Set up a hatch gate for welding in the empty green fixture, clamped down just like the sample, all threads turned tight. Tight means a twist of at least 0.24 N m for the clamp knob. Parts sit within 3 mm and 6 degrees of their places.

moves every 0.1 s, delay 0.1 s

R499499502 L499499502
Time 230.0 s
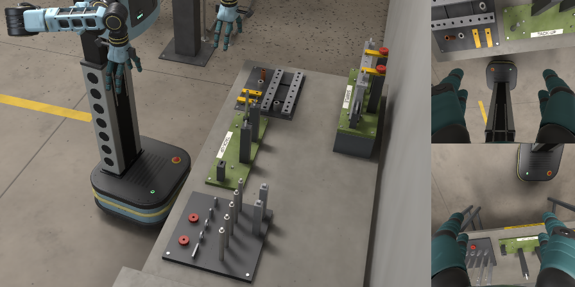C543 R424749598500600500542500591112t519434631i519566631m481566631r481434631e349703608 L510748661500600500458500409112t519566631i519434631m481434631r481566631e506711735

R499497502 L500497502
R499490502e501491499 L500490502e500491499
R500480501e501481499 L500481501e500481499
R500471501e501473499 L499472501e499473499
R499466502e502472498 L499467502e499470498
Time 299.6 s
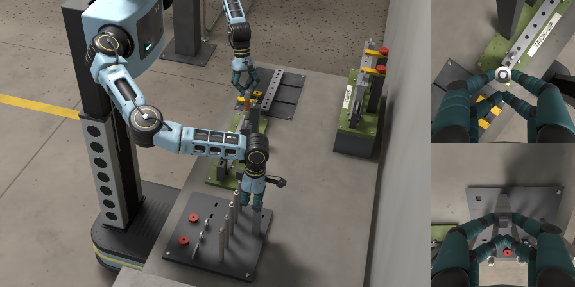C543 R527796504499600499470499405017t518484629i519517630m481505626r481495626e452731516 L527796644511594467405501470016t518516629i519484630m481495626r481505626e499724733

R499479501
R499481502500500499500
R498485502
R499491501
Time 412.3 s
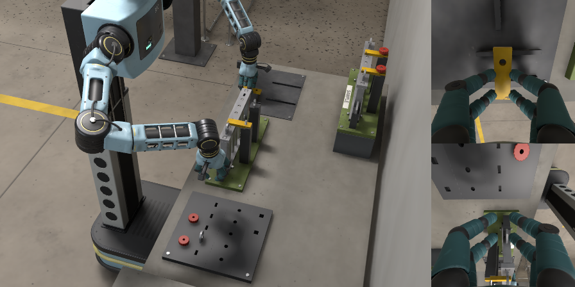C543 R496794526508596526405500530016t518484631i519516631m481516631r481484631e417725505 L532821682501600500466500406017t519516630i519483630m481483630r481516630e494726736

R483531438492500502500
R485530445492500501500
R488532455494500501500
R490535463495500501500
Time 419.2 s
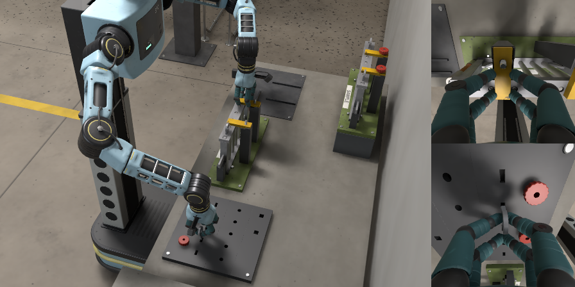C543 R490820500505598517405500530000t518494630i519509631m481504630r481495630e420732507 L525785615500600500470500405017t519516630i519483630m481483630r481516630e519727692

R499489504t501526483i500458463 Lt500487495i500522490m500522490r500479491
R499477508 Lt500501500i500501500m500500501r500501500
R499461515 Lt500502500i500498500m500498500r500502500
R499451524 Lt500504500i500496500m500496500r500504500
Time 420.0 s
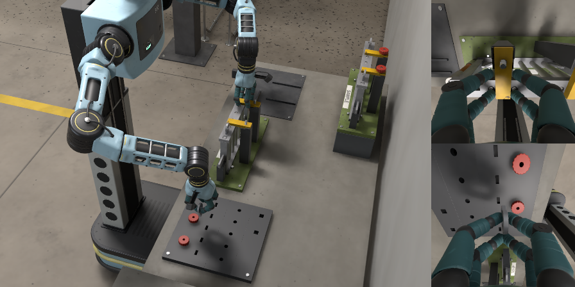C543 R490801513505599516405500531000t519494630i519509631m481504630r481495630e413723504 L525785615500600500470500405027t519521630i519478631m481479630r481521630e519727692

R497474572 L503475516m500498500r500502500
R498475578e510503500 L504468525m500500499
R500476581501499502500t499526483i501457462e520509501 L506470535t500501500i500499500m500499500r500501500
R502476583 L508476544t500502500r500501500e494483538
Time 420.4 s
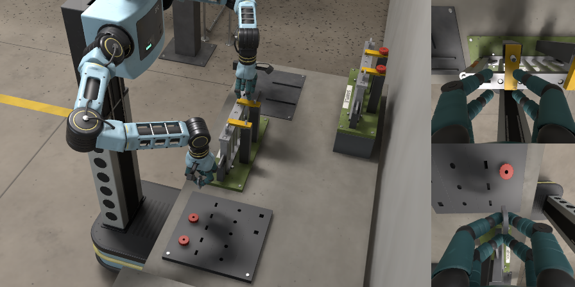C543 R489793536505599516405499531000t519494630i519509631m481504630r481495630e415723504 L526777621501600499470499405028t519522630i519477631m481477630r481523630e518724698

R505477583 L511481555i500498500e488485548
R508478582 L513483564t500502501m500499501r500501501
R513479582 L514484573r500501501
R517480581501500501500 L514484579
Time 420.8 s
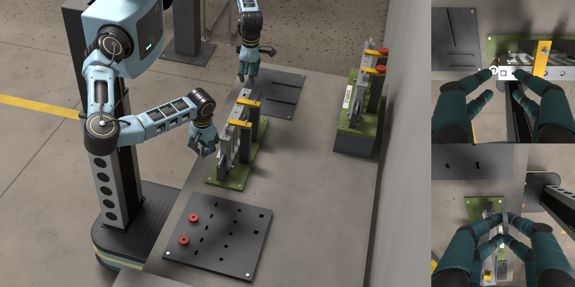C543 R491786561503599516405498530000t518494630i519509631m481504630r481495630e428731507 L530771639501600499470499405032t519524631i519476631m481476631r481524631e513719715

R522480580 L514484579
R525482578 L514484576
R529484577501499501500 L513485569
R533487575 L511486560502500501500
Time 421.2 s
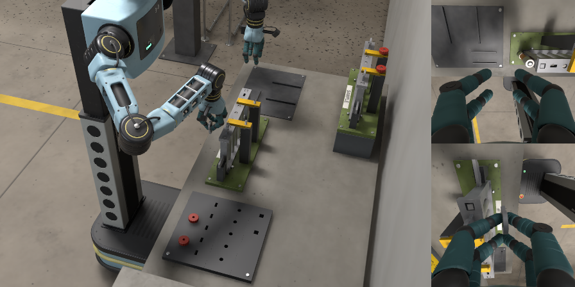C543 R499781586502599517405496530000t518494630i519509631m481504630r481495630e450739518 L535766663500600499470499405033t519524631i519475631m481476631r481524631e501715733

R536488574501499501500 L508489549
R538489573 L506493539
R539490569501500501500 L504497528
R538490565 L502498519
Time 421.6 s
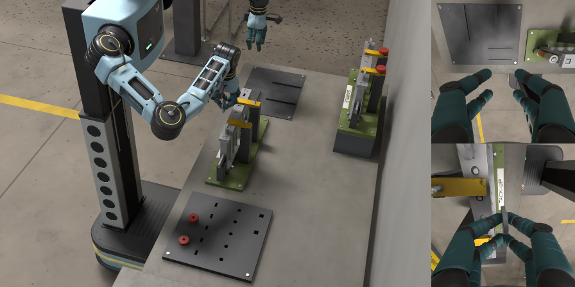C543 R511777609499598517404494529000t518494630i519509631m481504630r481495630e469740538 L537764677500600500470500405033t519524631i519475631m481476631r481524631e493713740

R534491558501500500500 L501499510
R530494550501499500500
R524501541 L499499501
R519508532
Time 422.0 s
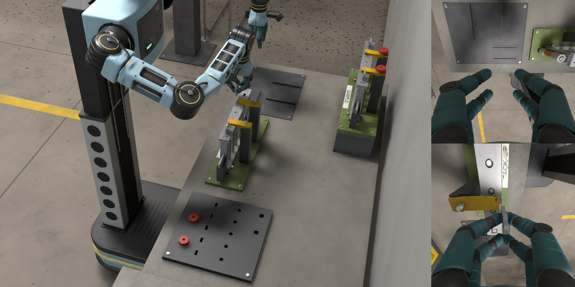C543 R521776626497598517404492528000t518494630i519509631m481504630r481495630e478736555 L538764680500600500470500405033t519524631i519475631m481476631r481524631e492712741

R513511522
R509511514
hold
R502504502t501526484i500457461
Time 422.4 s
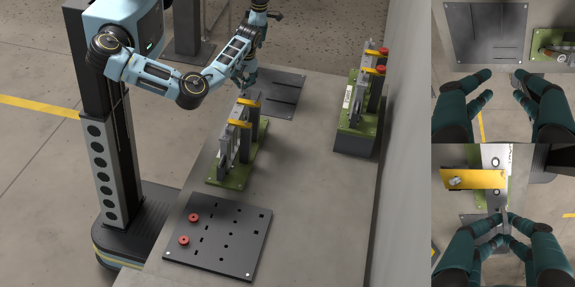C543 R525779633498598518404493528000t518494630i519509631m481504630r481495630e480735562 L538764680500600500470500405033t519524631i519475631m481476631r481524631e492712741

hold
hold
hold
hold
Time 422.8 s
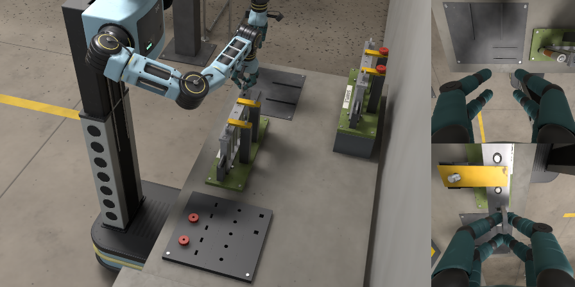C543 R525779633498598518404493528000t519493630i519508631m481504630r481495630e480735562 L538764680500600500470500405033t519524631i519475631m481476631r481524631e492712741

hold
L498499498
R498500498 L498499497
hold
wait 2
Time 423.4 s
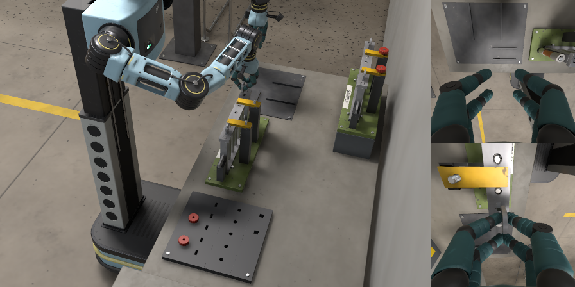C543 R525780633498598518404493528000t519493630i519508631m481504630r481495630e480736562 L538764679500600500470500405033t519524631i519475631m481476631r481524631e492712740

hold
R501499498501500499500
R503500497
R504501497501501499500
R502503497
R501504498
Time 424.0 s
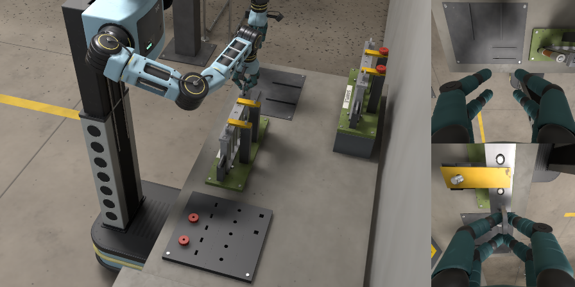C543 R526780632499598519404494528000t519493630i519508631m481504630r481495630e480736562 L538764679500600500470500405033t519524631i519475631m481476631r481524631e492712740

R499506499
R499506499
R498506500
hold
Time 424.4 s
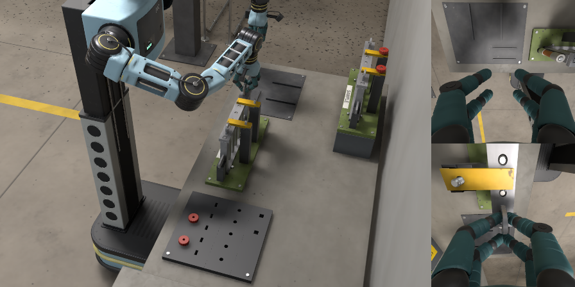C543 R527782632499598519404494529000t519493630i519508631m481504630r481495630e479736562 L538764679500600500470500405033t519524631i519475631m481476631r481524631e492712740

hold
hold
hold
R499502499
R499504499
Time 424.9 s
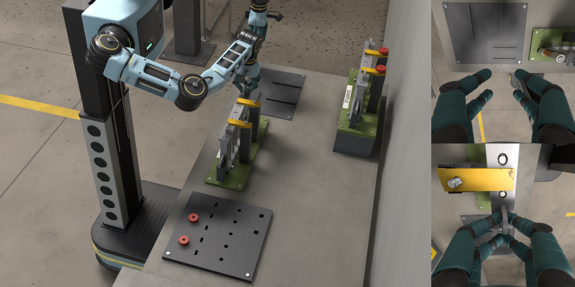C543 R527783632499598519404494529000t519493630i519508631m481504630r481495630e479737562 L538764679500600500470500405033t519524631i519475631m481476631r481524631e492712740

R499505499
Rt500520489i501464473m500470477r500530478
Rt500507497i500486493m500488494r500511494
Rt500499500i500501500m500501500r500499500
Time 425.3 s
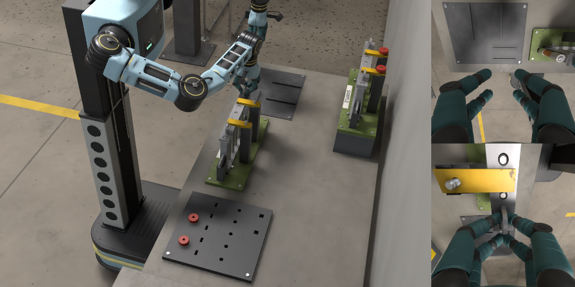C543 R527784632499598519404494529000t519493630i519509631m481505630r481495630e479737562 L538764679500600500470500405033t519524631i519475631m481476631r481524631e492712740

Rt500497500i500503500m500503500r500497500
Rt500495500i500504500m500505500r500496500
Rt500492500i500506499m500508500r500493500
Rt500491501r500493501
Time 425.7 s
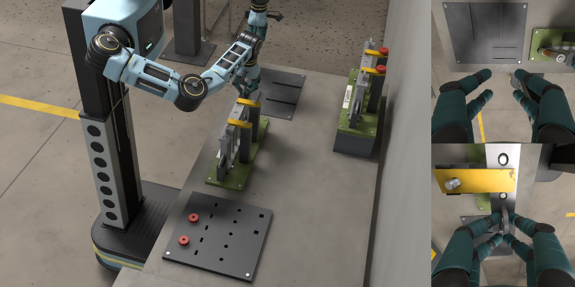C543 R527784632499598519404494529006t519490630i519513631m481509630r481491630e479737562 L538764679500600500470500405033t519524631i519475631m481476631r481524631e492712740

Rt500491501i500503500m500506501r500494501
Rt500493502
Rt500494501
R499499498
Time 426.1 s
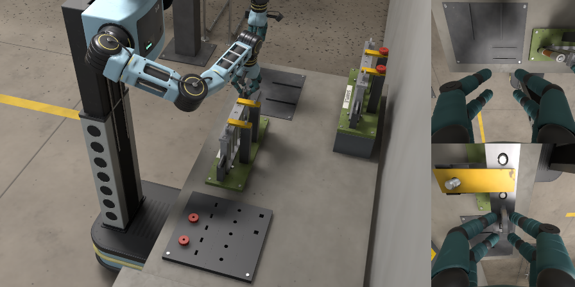C543 R527784632499598519404494529019t519481631i519517631m481515631r481485631e479737562 L538764679500600500470500405033t519524631i519475631m481476631r481524631e492712740

R497492496t500502500
R496483492500499500500t500504500
R493472485500496500500t500504500
R492466476499490500500
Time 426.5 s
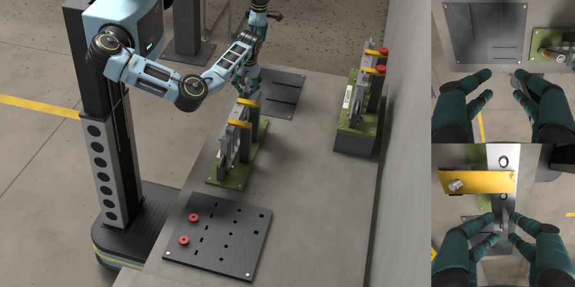C543 R526781631499598519404494528018t519482631i519517631m481515631r481485631e479736560 L538764679500600500470500405033t519524631i519475631m481476631r481524631e492712740

R489470465499480500500t500501500
R487479455498469500500
R483487444497458499500
R481491435496449499500
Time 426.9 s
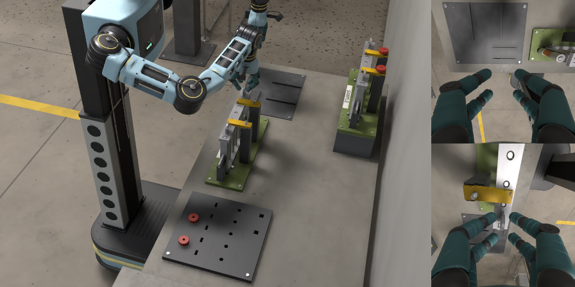C543 R523773620496598517400495507017t519484631i519517631m481515631r481485631e478733550 L538764679500600500470500405033t519524631i519475631m481476631r481524631e492712740

R479492427496444498500
R477492422496441499500e476481447
R475492419497441498500e471480446
R473494419497441498500
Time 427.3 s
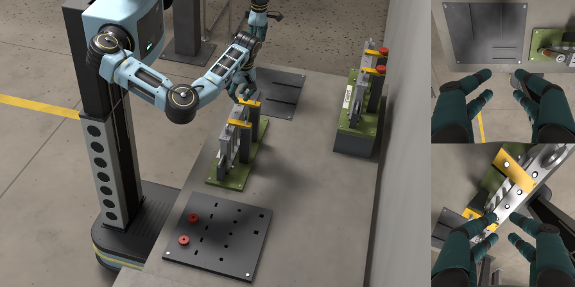C543 R517770598491599509413497450017t519484631i519517631m481516631r481484631e471728533 L538764679500600500470500405033t519524631i519475631m481476631r481524631e492712740

R472500420498443498500
R470509422498445498500t500494500i500506500m500507500r500493500
R469521424499448498500
R467531426499450498500
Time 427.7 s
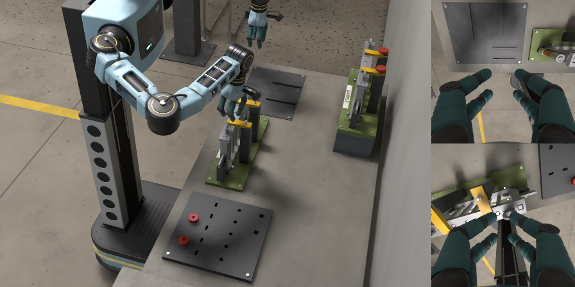C543 R510771573492600502457498410022t519481631i519519631m481518631r481482631e457725518 L538764679500600500470500405033t519524631i519475631m481476631r481524631e492712740

R466538428499452498500
R465541429500454498500
R464542431500454498500
R464542432501455498500
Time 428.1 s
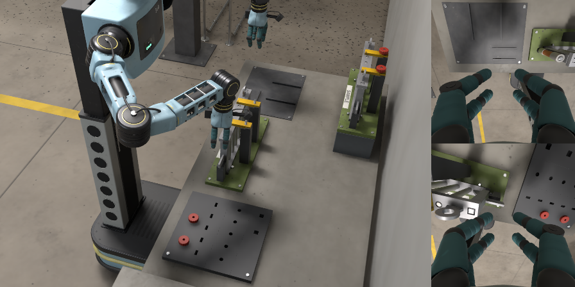C543 R500783550494600498508499400028t519478631i519522631m481522631r481478631e437724507 L538764679500600500470500405033t519524631i519475631m481476631r481524631e492712740

R464542434501454498500
R466541437501455498500
R470541444502458498500
R474541451502462498500
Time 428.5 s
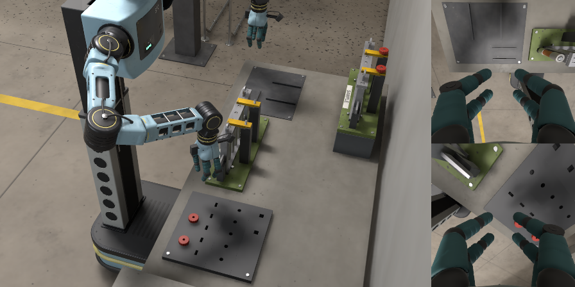C543 R490796530498600498554500416029t519478631i519522631m481522631r481477631e420722504 L538764679500600500470500405033t519524631i519475631m481476631r481524631e492712740

R478543459501470498500
R482543467500479499500
R486539477500488499500
R490531484
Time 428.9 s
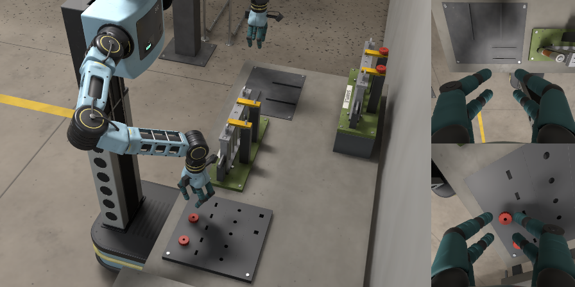C543 R483810517499600500577501436029t519478631i519522631m481522631r481477631e416722504 L538764679500600500470500405033t519524631i519475631m481476631r481524631e492712740

R494520491
R497510496
hold
hold
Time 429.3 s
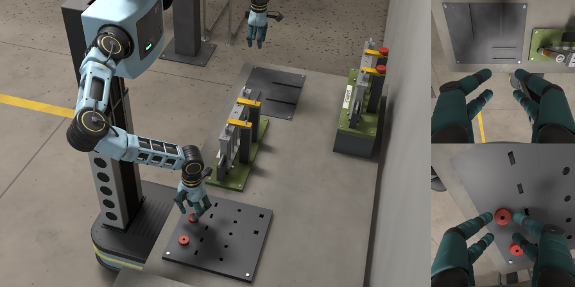C543 R482816514500600500579500439029t519478631i519522631m481522631r481477631e416723504 L538764679500600500470500405033t519524631i519475631m481476631r481524631e492712740

hold
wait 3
R500499502
hold
hold
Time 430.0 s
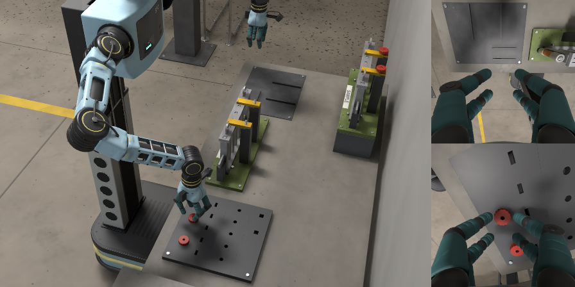C543 R482816514500600500579500439029t519478631i519522631m481522631r481477631e416724504 L538764679500600500470500405033t519524631i519475631m481476631r481524631e492712740

hold
hold
R499505501500499500500
R499511502
R499517502
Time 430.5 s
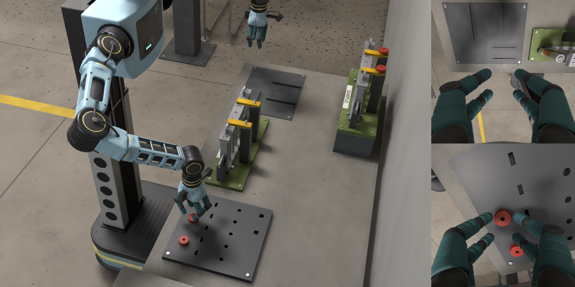C543 R482818514500600500579500439029t519478631i519522631m481522631r481477631e416724504 L538764679500600500470500405033t519524631i519475631m481476631r481524631e492712740

R499519501
R499518500
R499515500t500505500i500495500m500495500r500506500
R499511501r500510500
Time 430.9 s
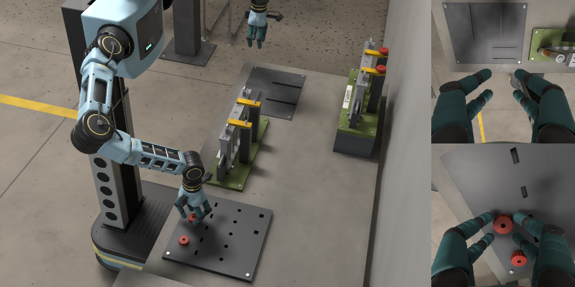C543 R482824514500600500580500440027t519478631i519522631m481522631r481478631e418727505 L538764679500600500470500405033t519524631i519475631m481476631r481524631e492712740

R499507501t500505500i500495500m500495500r500505500
Rt500505500i500495500m500495500r500505500
Rt500505500i500495500m500495500r500503500
Rt500502499i500498499m500498499
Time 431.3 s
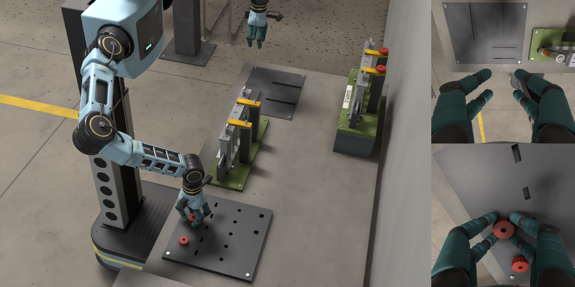C543 R482825515500600500580500440014t519485631i519516631m481516631r481485631e419728505 L538764679500600500470500405033t519524631i519475631m481476631r481524631e492712740

Rt500504499i500494498m500493498r500507498
Rt500506497i500491496m500490496r500510496
hold
Rt500506498m500491497
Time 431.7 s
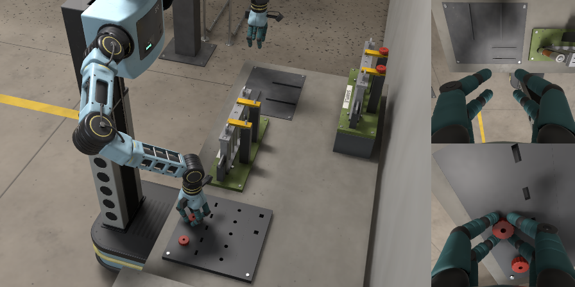C543 R482825515500600500580500440009t519487630i519512630m481513630r481490630e419728505 L538764679500600500470500405033t519524631i519475631m481476631r481524631e492712740

R499499500i500494498r500506498
R499496500r500505498
R499492500
R499486500
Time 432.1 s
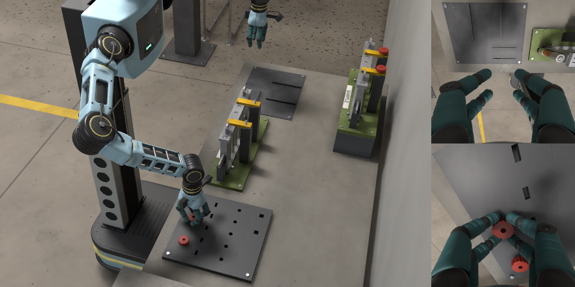C543 R482825514500600500580500440008t519488630i519512630m481513630r481490630e419727505 L538764679500600500470500405033t519524631i519475631m481476631r481524631e492712740

R499481501
R499484501
hold
hold
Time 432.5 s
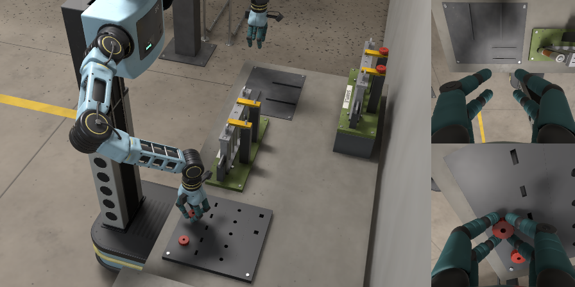C543 R482820515500600500580500440007t519488630i519511629m481513630r481490629e417725504 L538764679500600500470500405033t519524631i519475631m481476631r481524631e492712740

hold
hold
R501489502
R503477505500499500500
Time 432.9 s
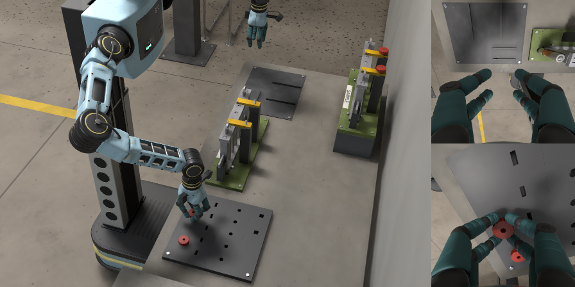C543 R482819515500600500580500440006t519488630i519510629m481513630r481491629e417725504 L538764679500600500470500405033t519524631i519475631m481476631r481524631e492712740

R507460511500496500500
R511449517500491500500
R517446526501482500500e506488498
R522450532501472500500
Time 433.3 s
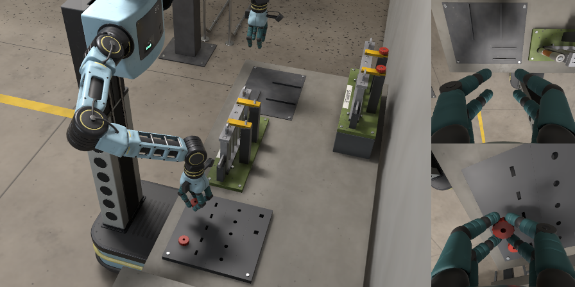C543 R485806519500600500584500446007t519488630i519511630m481513630r481490630e416721504 L538764679500600500470500405033t519524631i519475631m481476631r481524631e492712740

R528455541500462500500
R533459548500455500500
R537460554500453500500
R539460559500455501500
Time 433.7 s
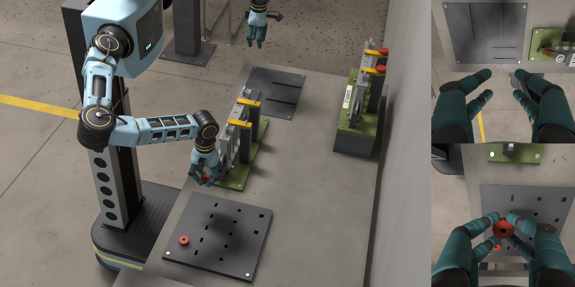C543 R495792533500600500599500487007t519488630i519512630m481512630r481490630e425722504 L538764679500600500470500405033t519524631i519475631m481476631r481524631e492712740

R540461562500466501500
R540462565500479500500e564501520
R539464566500495500500
R538465568500507500500
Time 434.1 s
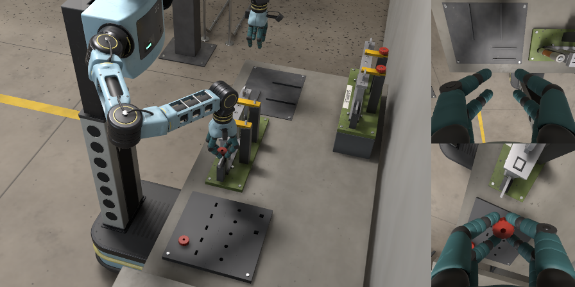C543 R508780553500600500599500516007t519488630i519512630m481512630r481490630e444723510 L538764679500600501470500405033t519524631i519475631m481476631r481524631e492712740

R536468569500511500500
R534472571t499504498i501495498m501492496r501505498
R533482573500498499500
R531492574501487499500
